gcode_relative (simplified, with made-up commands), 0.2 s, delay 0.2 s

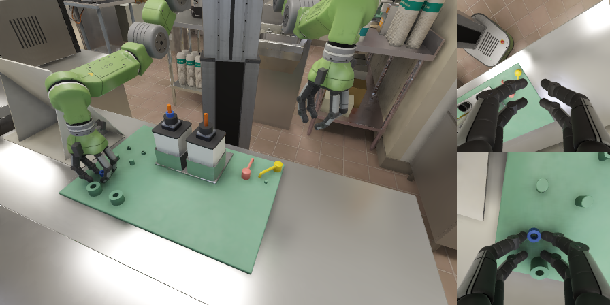R 533 -385 850, 8 0 -100, 4 100 0, 21, tips 18 -18 147, 18 20 147, -18 19 147, -18 -19 147. L 512 213 1052, 0 0 -100, 79 61 0, 21, tips 18 18 147, 18 -18 146, -18 -18 147, -18 18 147. Base. Camera 1013 -21 1353, -77 2 -64, 0 100 4

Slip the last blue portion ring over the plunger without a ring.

T1 G91 G1 X0.0 Y0.0 Z0.0 A0.0 B0.0 C0.0 S2.5
T1 M100 (thumb) 0.0 6.2 -3.0
T1 M100 (index) 0.0 -8.6 -4.0
T1 M100 (middle) 0.0 -8.3 -3.3
T1 M100 (ring) 0.0 8.4 -4.1
T2 G91 G1 X0.0 Y0.0 Z0.0 A0.0 B0.0 C0.0 S21.1
